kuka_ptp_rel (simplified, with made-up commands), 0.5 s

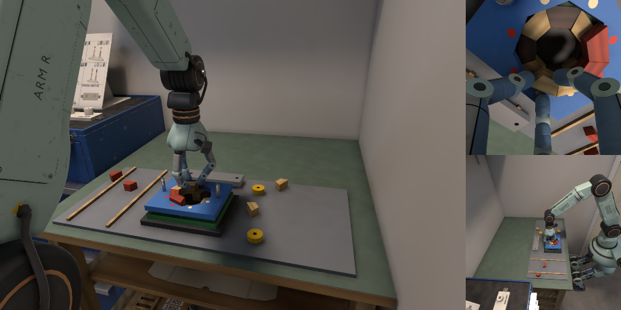R joints -3 15 107 1 48 -107, 432 27 77, -2 3 -100, -32 95 3, 25, tips 0 -20 146, 20 9 146, -18 9 145. Torso joints 190. Base. Camera -138 -256 417, 87 27 -41, 28 -96 -4

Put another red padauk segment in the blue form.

PTP_REL {A1 -14.05, A2 2.01, A3 -8.59, A4 -4.49, A5 6.36, A6 27.34}
GRIP(29.0)
SET_thumb({thumb_x 0.0, thumb_y -2.6, thumb_z 1.1})
SET_index({index_x -0.1, index_y 1.4, index_z 0.0})
SET_middle({middle_x -0.7, middle_y 1.1, middle_z 0.7})
